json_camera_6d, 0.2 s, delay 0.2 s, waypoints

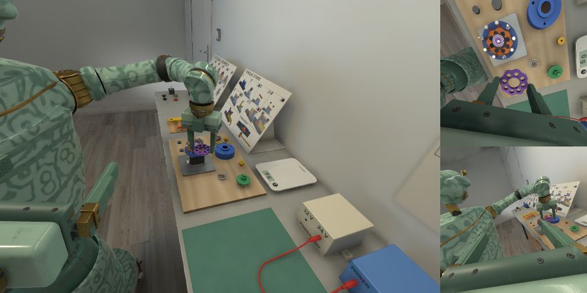R -197 29 242, -11 -49 87, 98 9 18, 110. L -57 2 634, -4 84 55, 97 17 -19, 58. Camera 1322, 5 -83 -55
{"right": {"position": [-0.197, 0.029, 0.242], "rotation": [0.163, -0.868, -0.468, 0.980, 0.088, 0.178], "gripper": 0.110}, "left": {"position": [-0.057, 0.002, 0.634], "rotation": [0.253, -0.519, 0.816, 0.966, 0.175, -0.188], "gripper": 0.058}}

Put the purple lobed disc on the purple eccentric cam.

{"right": {"position": [-0.197, 0.029, 0.241], "rotation": [0.162, -0.869, -0.467, 0.980, 0.088, 0.177], "gripper": 0.110}, "left": {"position": [-0.072, -0.029, 0.666], "rotation": [-0.014, -0.551, 0.834, 0.999, 0.036, 0.041], "gripper": 0.047}}
